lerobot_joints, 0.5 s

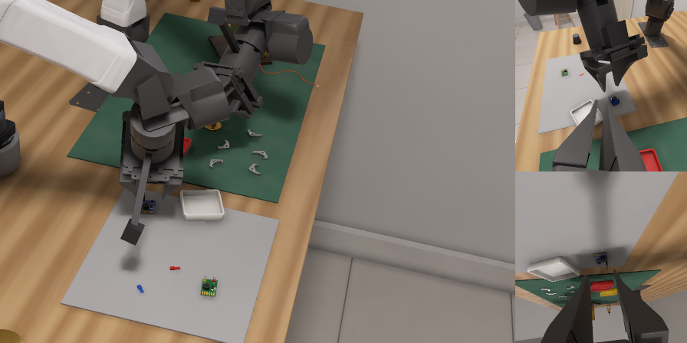R joints 43 12 110 44 57 -65, 279 -14 47, -22 54 -81, -92 -38 0, 33. L joints 11 1 129 38 32 90, 302 83 135, -4 -86 -51, -96 18 -22, 11. Camera 657 -902 813, -20 78 -59, 94 33 12
{"right_j1.pos": 43.1, "right_j2.pos": 11.9, "right_j3.pos": 109.8, "right_j4.pos": 44.1, "right_j5.pos": 57.0, "right_j6.pos": -65.3, "right_grip.pos": 44, "left_j1.pos": 10.7, "left_j2.pos": 0.6, "left_j3.pos": 128.7, "left_j4.pos": 37.9, "left_j5.pos": 31.6, "left_j6.pos": 90.3, "left_grip.pos": 15}

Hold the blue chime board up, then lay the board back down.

{"right_j1.pos": 44.3, "right_j2.pos": 13.8, "right_j3.pos": 114.6, "right_j4.pos": 35.7, "right_j5.pos": 56.9, "right_j6.pos": -62.3, "right_grip.pos": 44, "left_j1.pos": 10.7, "left_j2.pos": 0.6, "left_j3.pos": 128.7, "left_j4.pos": 38.0, "left_j5.pos": 31.6, "left_j6.pos": 90.3, "left_grip.pos": 15}
